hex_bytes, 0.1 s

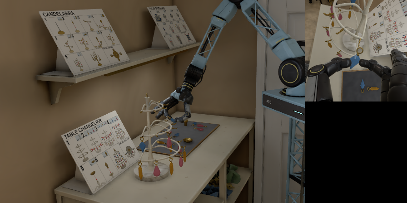R 71 557 1715, -47 78 -41, -82 -20 54, 19, tips 0 -25 158, 30 106 171, 0 17 161, -30 99 175. Base. Camera 788, -1 26 97, 100 5 0

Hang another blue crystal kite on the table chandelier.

81F7FE8278068207B4F95800800800800800800800800800800800800800800800
